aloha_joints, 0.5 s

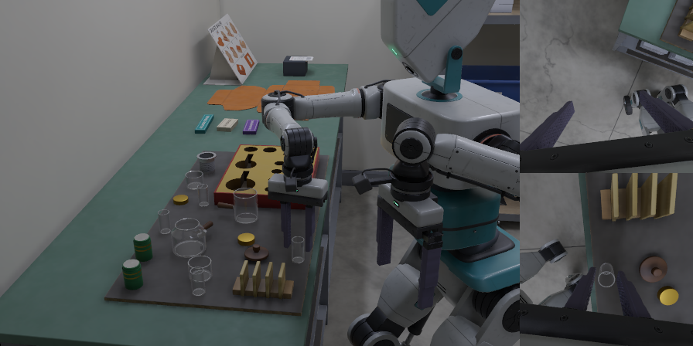R joints 89 16 -85 98 -90 95 32, 414 -12 57, 0 0 -100, 77 -64 0, 42. L joints 138 73 -116 112 -70 104 -142, 366 369 189, 0 0 -100, 0 -100 0, 128. Torso joints 270. Base. Camera 863 1138 802, -27 -87 -41, -95 31 -3
[2.414, 1.280, -2.024, 1.957, -1.221, 1.819, -2.474, 1.00, 1.555, 0.272, -1.486, 1.709, -1.578, 1.654, 0.558, 0.33, 0.270, 0.000, 0.000, 0.000]

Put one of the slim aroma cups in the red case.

[2.414, 1.280, -2.024, 1.957, -1.221, 1.819, -2.474, 1.00, 1.554, 0.272, -1.487, 1.711, -1.579, 1.653, 0.559, 0.19, 0.270, 0.000, 0.000, 0.000]
